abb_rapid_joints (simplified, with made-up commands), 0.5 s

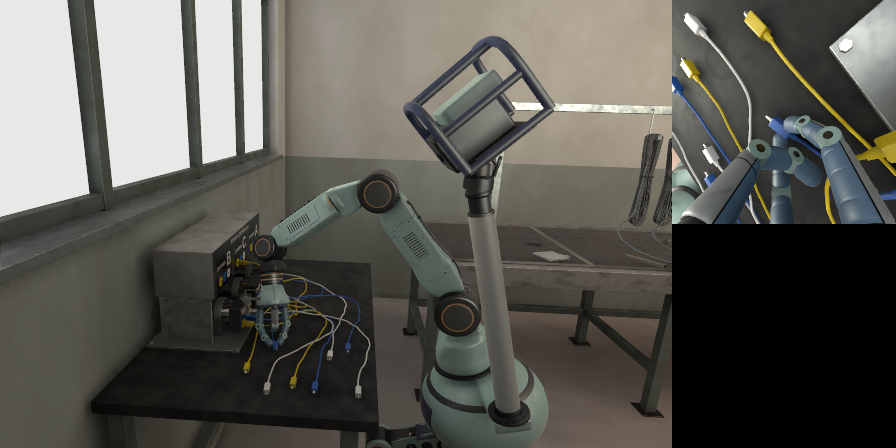R joints 7 16 98 26 66 50, 463 40 19, -13 39 -91, 30 -86 -41, 19, tips 0 28 103, 12 1 148, -11 1 148. Torso joints 45. Base. Camera 253 1047 599, 5 -97 -24, -100 -6 3
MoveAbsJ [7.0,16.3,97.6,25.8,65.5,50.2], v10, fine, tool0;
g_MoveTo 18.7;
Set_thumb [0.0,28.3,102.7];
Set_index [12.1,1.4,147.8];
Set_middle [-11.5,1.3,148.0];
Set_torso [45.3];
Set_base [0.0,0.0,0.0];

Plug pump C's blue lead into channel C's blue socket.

MoveAbsJ [8.9,11.9,97.6,27.0,67.5,57.0], v80, fine, tool0;
g_MoveTo 3.7;
Set_thumb [0.0,28.4,102.6];
Set_index [-4.8,-1.8,139.9];
Set_middle [5.4,-0.6,140.1];
Set_base [0.1,0.0,0.0];
